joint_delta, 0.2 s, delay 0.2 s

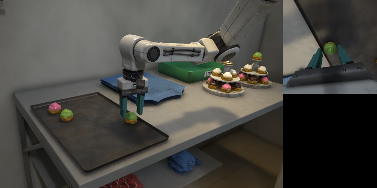R joints 51 46 -113 119 41 -95 99, 691 120 42, 0 0 -100, 41 91 0, 51. Torso joints 532. Base. Camera 196 718 410, 57 -74 -36, -78 -62 5

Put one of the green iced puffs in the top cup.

R501493489480489517492494 B500500500
